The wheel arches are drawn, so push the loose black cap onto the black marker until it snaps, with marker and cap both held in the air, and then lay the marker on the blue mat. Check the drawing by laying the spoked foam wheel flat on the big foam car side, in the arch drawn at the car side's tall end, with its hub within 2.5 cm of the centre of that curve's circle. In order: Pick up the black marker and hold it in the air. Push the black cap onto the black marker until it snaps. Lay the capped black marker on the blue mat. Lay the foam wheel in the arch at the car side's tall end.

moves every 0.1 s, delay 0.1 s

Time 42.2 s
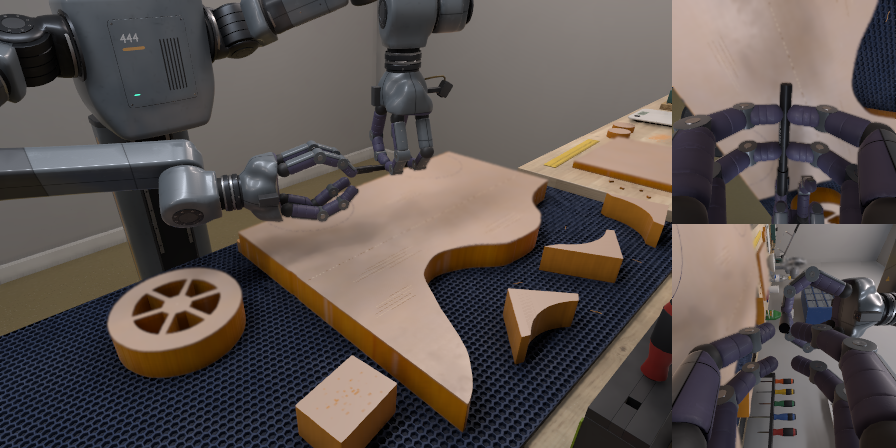C529 R501574423596501528501400500018t522481676i522518676m478518676r478482676e332552392 L526576436500600500528500404003t522512654i522489655m478489655r478511655e517495540

R509500503e512495497
R513500503e516493496
R514500503e517492496
R512500503e515493497
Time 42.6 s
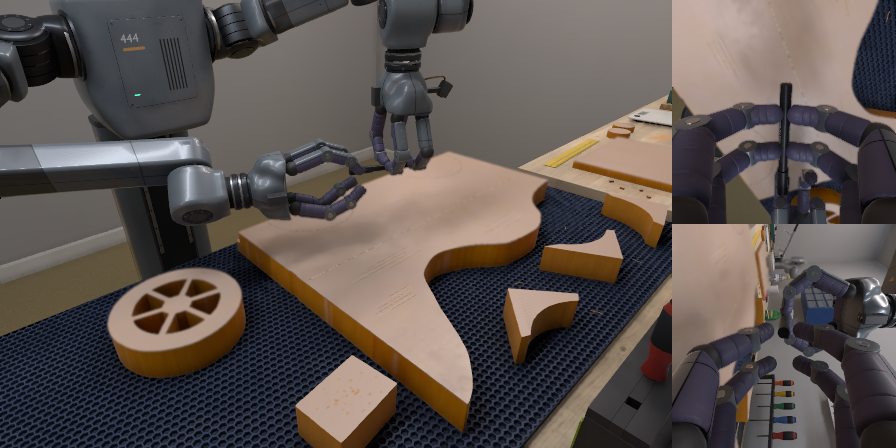C529 R504573424596500527500400500020t522480676i522520676m478519676r478481676e337550390 L526576436500600500528500404003t522512654i522489655m478489655r478511655e517495540

R507500502e509495498
Re502497499
hold
hold
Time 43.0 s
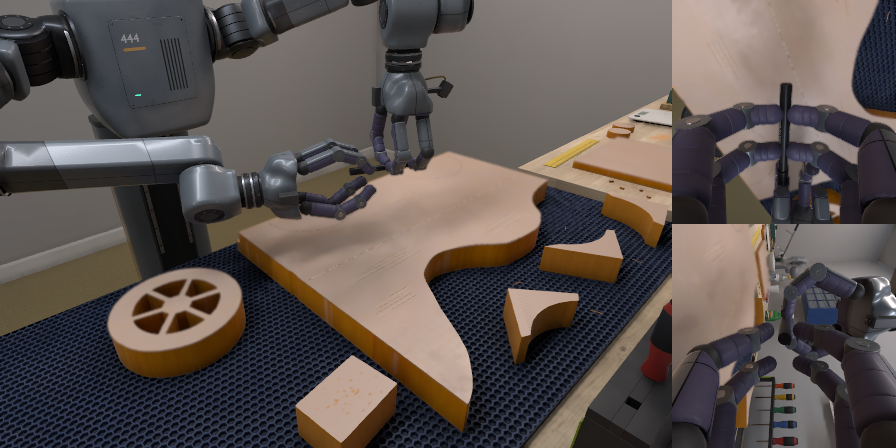C529 R509574425596501527500400500020t522480676i522520676m478519676r478481676e341548390 L527576436500600500528500404003t522512654i522489655m478489655r478511655e517495540

Rt500504500i500496500m500496500r500504500
Ri500495500m500495500r500505500
Rt500505500r500505500
Rt500505500i500495500m500495500r500505500
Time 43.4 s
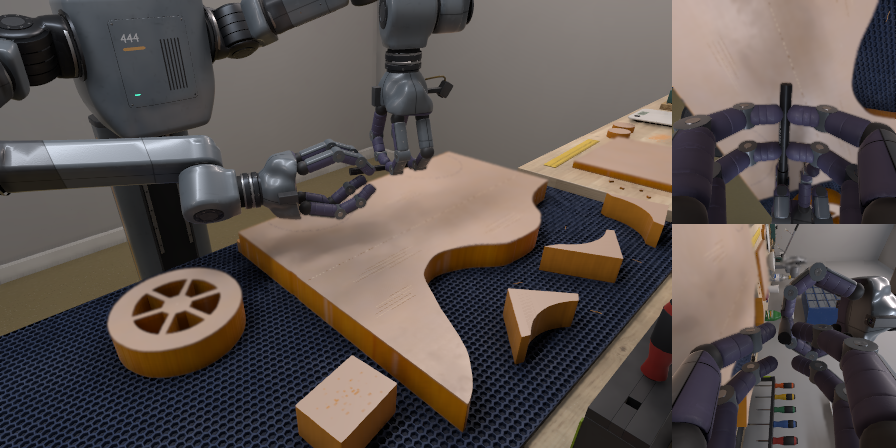C529 R509574425596501527501400500017t522482676i522518676m478518676r478482676e341548390 L526576436500600500528500404003t522512654i522489655m478489655r478511655e517495540

Rt500504500i500500499m500495500r500505500
Rt500499500m500495500r500505500
Rt500499500m500495500r500505500
Rm500495500r500505500
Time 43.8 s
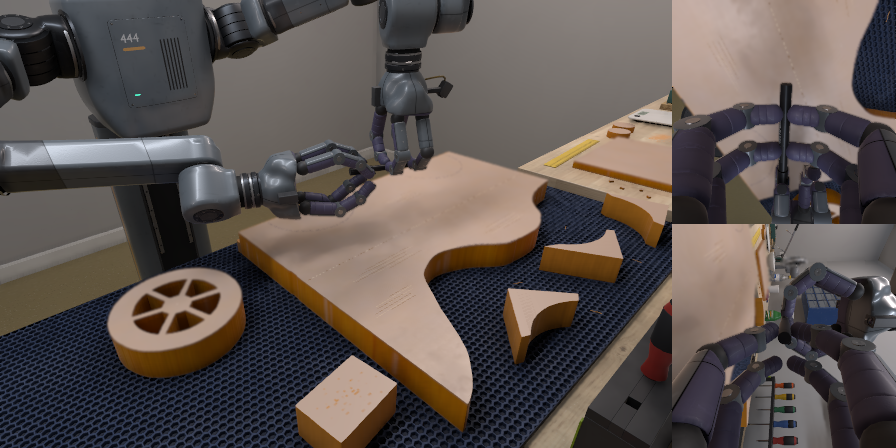C529 R509574425596501527501400500012t522486676i522517676m478511676r478489676e341548390 L526576436500600500528500404003t522512654i522489655m478489655r478511655e517495540

Rt500503499i500497500m500497499r500503499
Rt500509497i500489497m500490495r500510495
Rt500514494i500482492m500483490r500517490
Rt500514494i500480491m500481490r500520490
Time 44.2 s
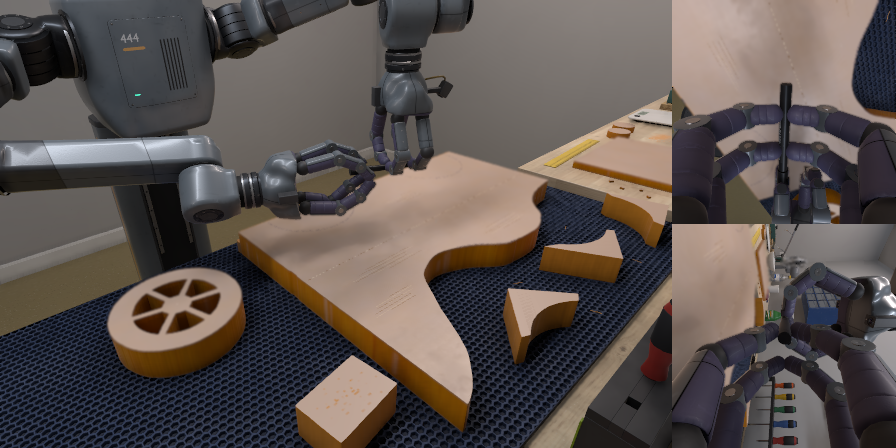C529 R509574425596501527501400500008t522488676i522515675m478507675r478493675e341548390 L526576436500600500528500404003t522512654i522489655m478489655r478511655e517495540

Rt500514494i500479491m500481491r500520490
R499500500m500481491
hold
R498500500
R497500499
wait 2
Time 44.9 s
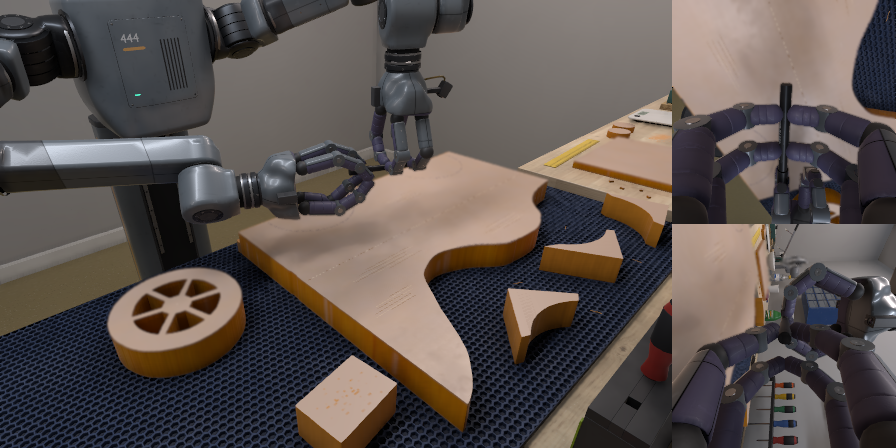C529 R508574425596501527501400500008t522488676i522515675m478507675r478494675e340548390 L526576436500600500528500404003t522512654i522489655m478489655r478512655e517495540

hold
R498500500 L500500500t500495497i500510495m500510495r500490495
R497500500 L498500500t500501500i500501500m500501500r500499500
R496499499 L497500500t500502500i500499500m500499500r500501500
R496499499 L497499500t500502500i500497500m500498500r500502500
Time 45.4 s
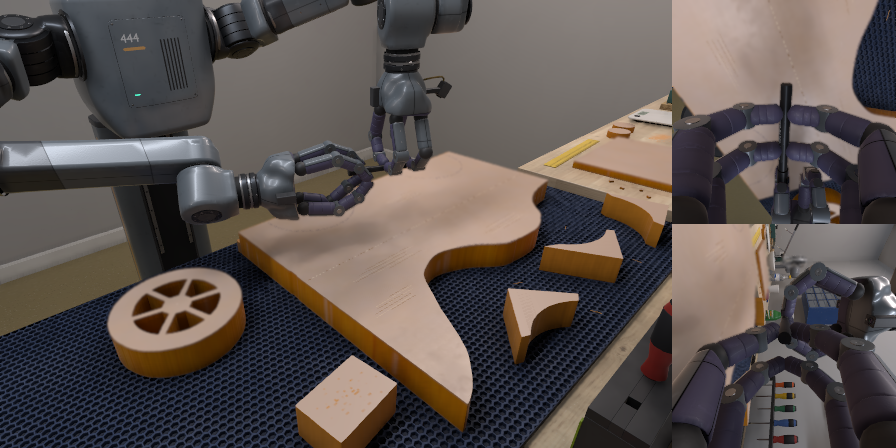C529 R508574425596501527501400500008t522488676i522515675m478507675r478494675e340548390 L526576436500600500528500404004t522513655i522489655m478488655r478512655e517495540

R496499499 L497500499t500503499i500497499m500497499r500503499
R496499499 L497500499t500507500i500491500m500491500r500508500
R493500498 L497499499t500512502i500487500m500486500r500513500
R490500497 L498497499i500488501r500511501
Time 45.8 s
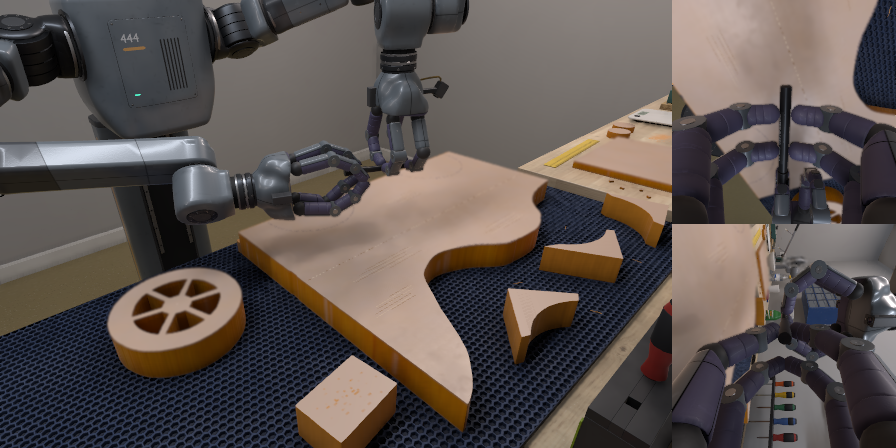C529 R506574424596501527501400501007t522488676i522515675m478507675r478494675e338549390 L524576435500600500528500404013t522517655i522485655m478485655r478516655e517495540

R485500496 L498494500m500493501
R481499493 L499491500t500502500
R479500491 L500489501t500501499
R475499486494500502500 L505479504
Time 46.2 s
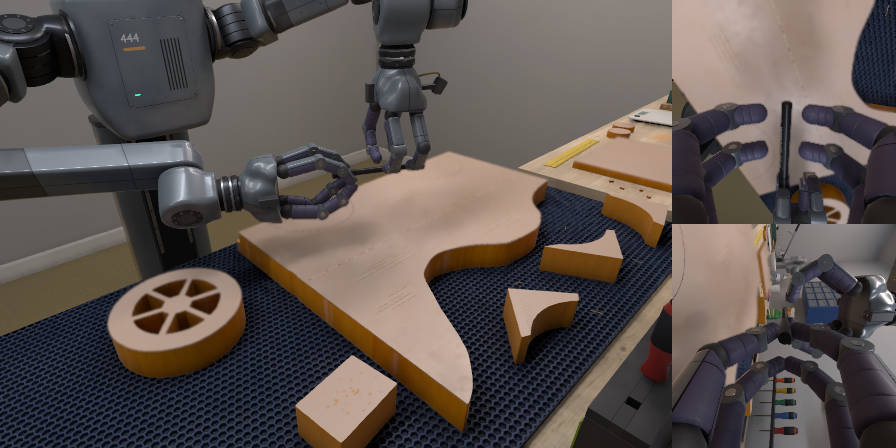C529 R500574422596501527501400501007t522488676i522515675m478507675r478494675e330553392 L524574435500600500528500404034t522527657i522473656m478473656r478526656e517494540

R469498479487500505500 L512468507
R469497471484501507500 L521467513
R472497467483501507500e472478503 L528476520
R479497463483501507500e478485504 L535485523
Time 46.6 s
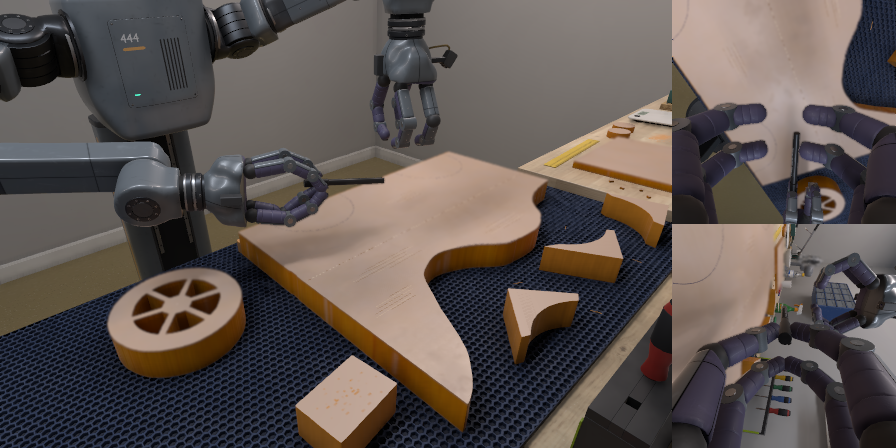C529 R489574414596510526507401513007t522488676i522515675m478507675r478494675e317546393 L527564437500600500528500404035t522527656i522473656m478473656r478527656e516492544

R484498461483501508500e486485502 L538492523
R489498457483501508500 L538495524
R492497455483501508500 L537495524e501503512
R493497456483502508500 L533495521e500500509
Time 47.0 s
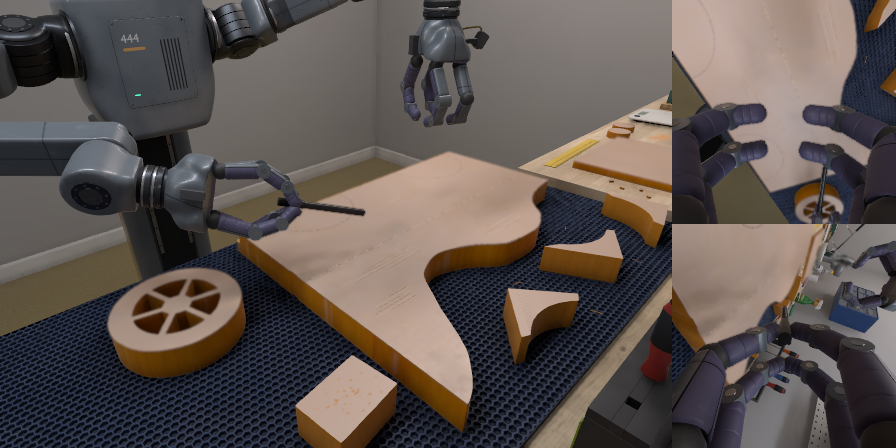C529 R479574395594529518520411540007t522488676i522515675m478507675r478494675e310539395 L545558448500600500528500404035t522527656i522473656m478473656r478527656e517494551

R494497456482502507500 L529496518
R494498456483502507500 L522497514
R495498456483502508500 L516498510
R495499456483502508500 L509499506
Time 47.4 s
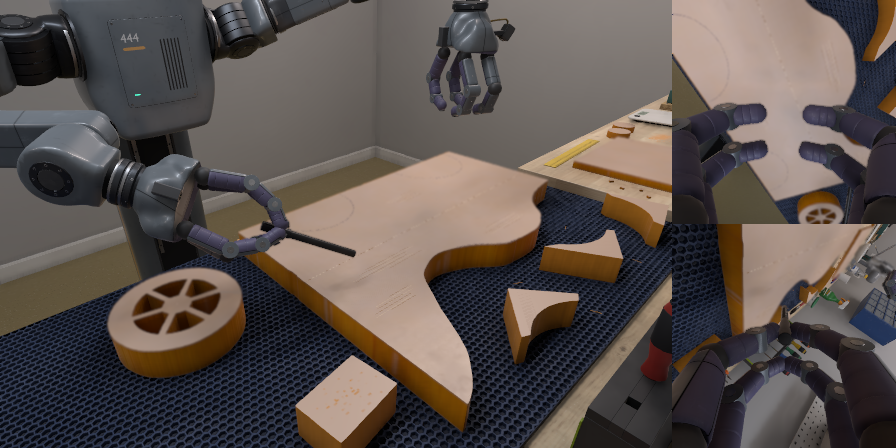C529 R476573376590543506530427561007t522488676i522515675m478507675r478494675e310536394 L558556456500600500528500404035t522527656i522473656m478473656r478527656e517494554

R494498456483502508500
R494498456483502508500
R495498456483502507500
R495501457483502507500
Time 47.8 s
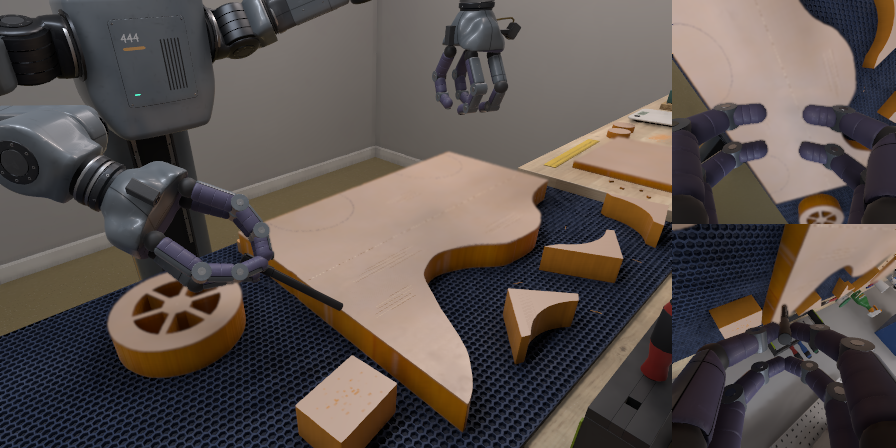C529 R473573356584553492540449576007t522488676i522515675m478507675r478494675e314535392 L560556458500600500528500404035t522527656i522473656m478473656r478527656e517495555

R495503457483502507500
R495507458482502507500e511498496
R495513460482502508500
R496519468484502507500
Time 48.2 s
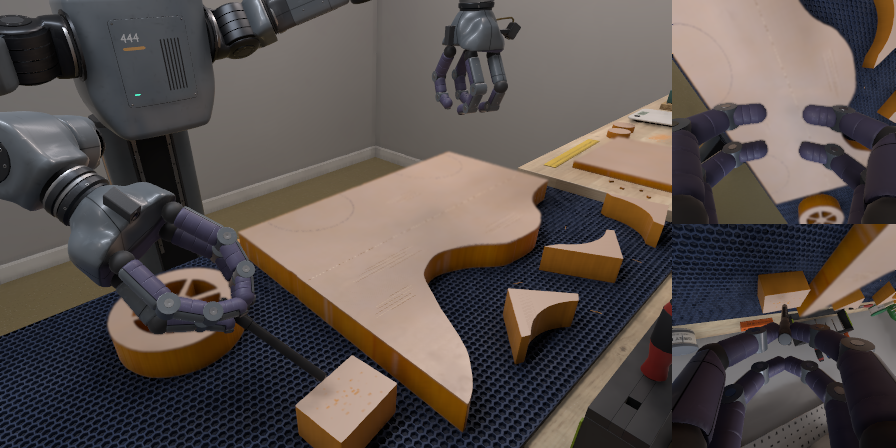C529 R470575336577558476546475585007t522488676i522515675m478507675r478494675e318534391 L560556458500600500528500404035t522527656i522473656m478473656r478527656e517495555

R497525476486502506500
R498528486490502504500
R500527495494501502500
R497528500498500504500
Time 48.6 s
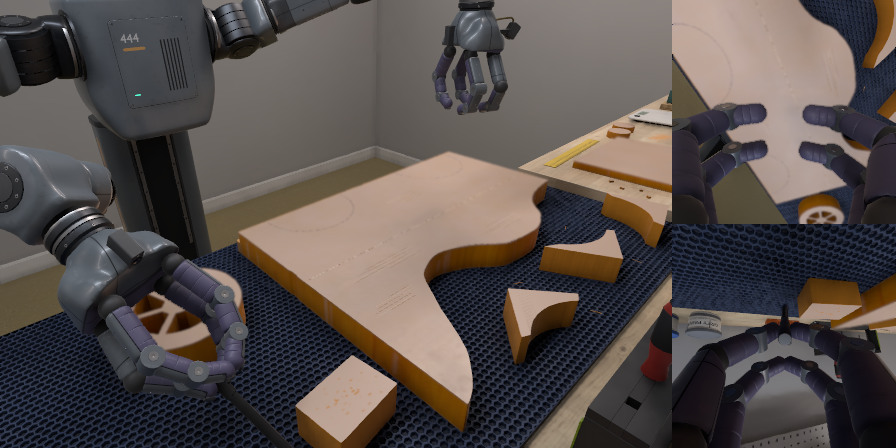C529 R469584324571559462549497587007t522488676i522515675m478507675r478494675e322537390 L560556458500600500528500404035t522527656i522473656m478473656r478527656e517495555

R494528503503500507500
R494524504505501509500
R495521504505500510500
R496520503505500510500
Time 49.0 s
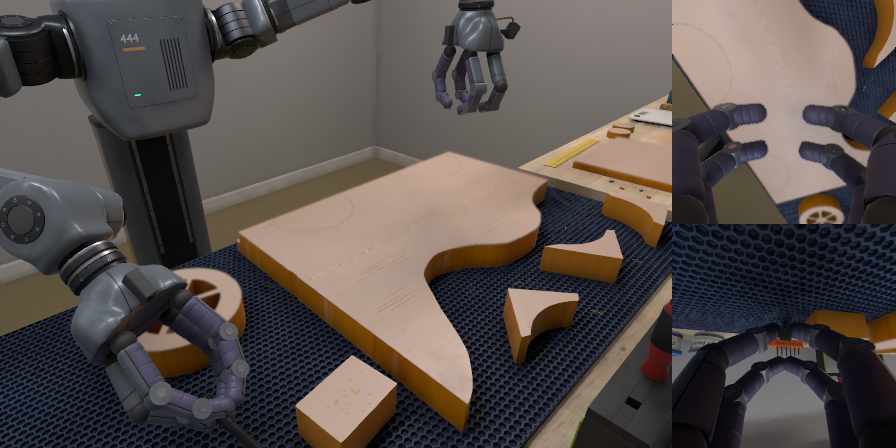C529 R467595325566565463549500587007t522488676i522515675m478507675r478494675e324539390 L560556458500600500528500404035t522527656i522473656m478473656r478527656e517495555

R497521502506500510500
R498518501505500508500
R499512500503500505500
R499508500501500503500
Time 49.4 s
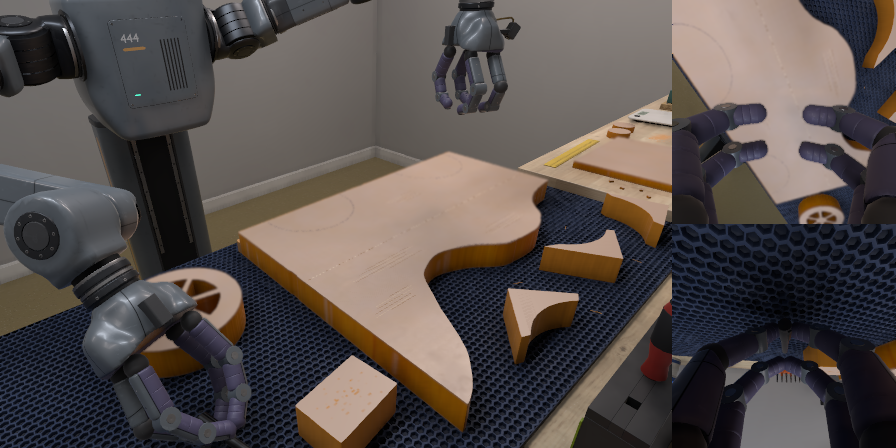C529 R465605326556577469549500587007t522488676i522515675m478507675r478494675e329539389 L560556458500600500528500404035t522527656i522473656m478473656r478527656e517495555

R499505500
R500503501
hold
hold
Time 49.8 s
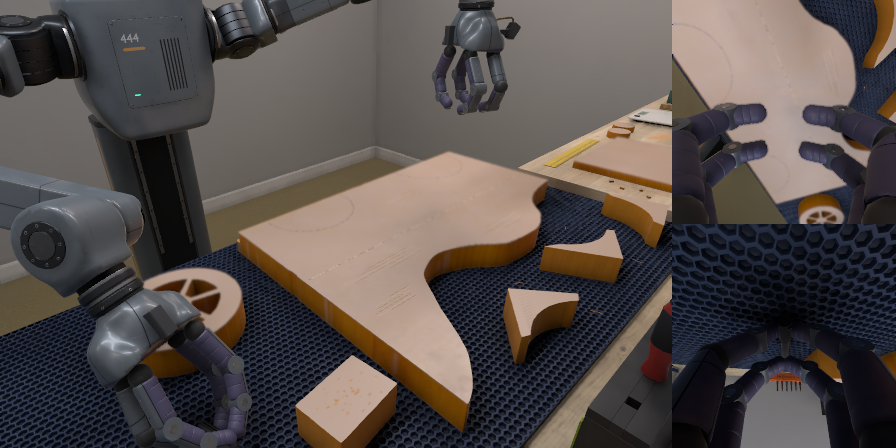C529 R464608326554579470549500587007t522488676i522515675m478507675r478494675e331540389 L560556458500600500528500404035t522527656i522473656m478473656r478527656e517495555

R500500500
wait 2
R500501500t500511495i500482492m500484492r500517492
R500502500t500505498i500492497m500493497r500507497
R500503500t500499500i500501500m500501500r500499500
Rt500498500i500502500m500502500r500498500
R500499500t500497500i500503500m500503500r500497500
R500493500t500496500i500504500m500504500r500497500e499493499
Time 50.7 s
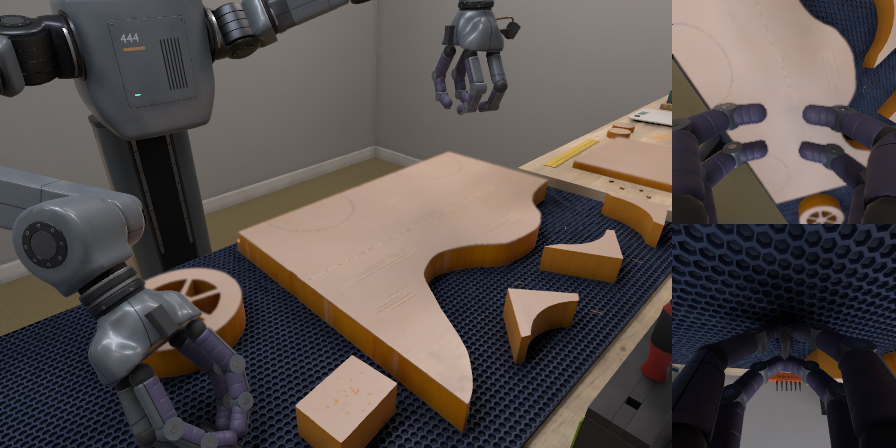C529 R465608326554579470549500587010t522487676i522516675m478509675r478492675e331540389 L560556458500600500528500404035t522527656i522473656m478473656r478527656e517495555

R500480499501498502500t500489500i500511500m500513500r500486500
R499468501501496506500t500482500i500518500m500521500r500478500
R497459507502494509500t500486500i500513500m500519500
R493457515503491512500t500492500i500506500m500512500
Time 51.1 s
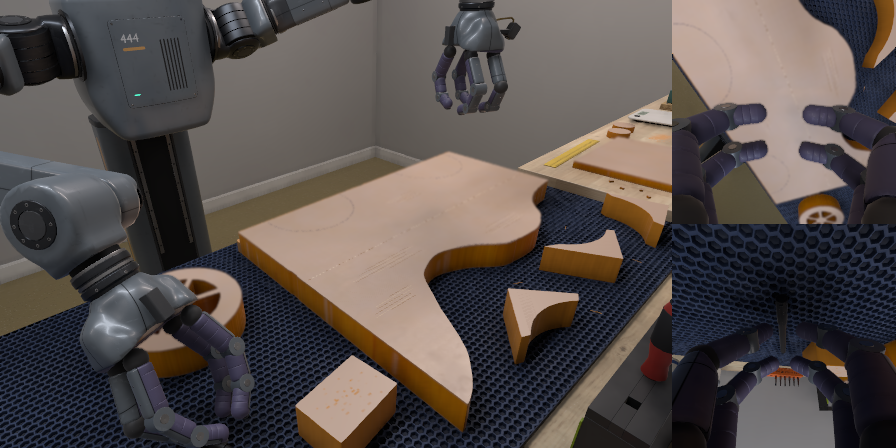C529 R464601326551581472546501589031t522475676i522526676m478520675r478480675e331536388 L560556457500600500528500404035t522527656i522473656m478473656r478527656e517495555

R486464526504490514500m500505500
R480477536504490514500m500502501r500498501
R477489541503490514500e493487500
R476497543504490514500
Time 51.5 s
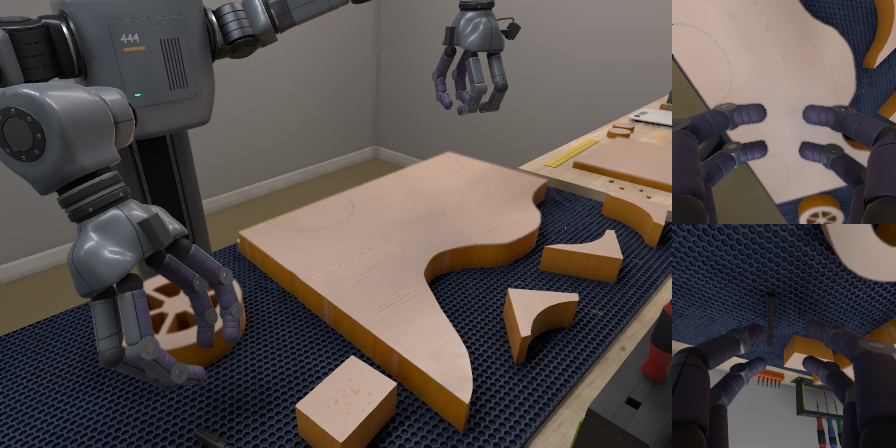C529 R459586337539590482533504594046t522468676i522533676m478532675r478468675e331529387 L560556458500600500528500404035t522527656i522473656m478473656r478527656e517495555

R476501544504490514500
R476503545504489514500
R476504545504489514500
R476504543504490514500e499495500
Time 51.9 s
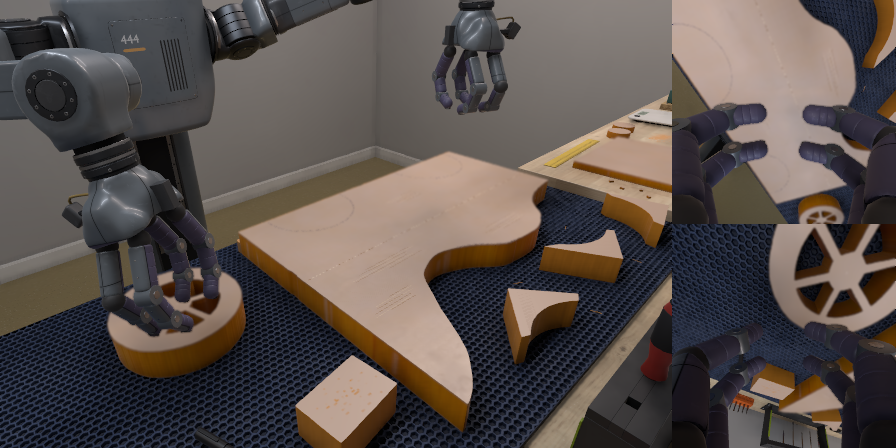C529 R449586354525596490520505598046t522468676i522532676m478533676r478468676e328526388 L560556458500600500528500404035t522527656i522473656m478473656r478527656e517495554

R479508538504491513500e502494499
R483511530503493511500
R490515520503495509500
R495514510502496506500
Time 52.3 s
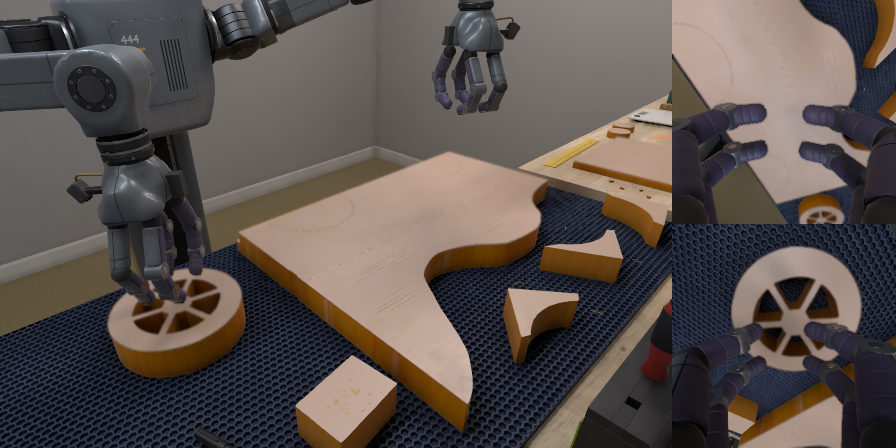C529 R439589373506600498504502600046t522468676i522532676m478533676r478468676e327524388 L560556458500600500528500404035t522527656i522473656m478473656r478527656e517495555

R498510504
hold
hold
hold
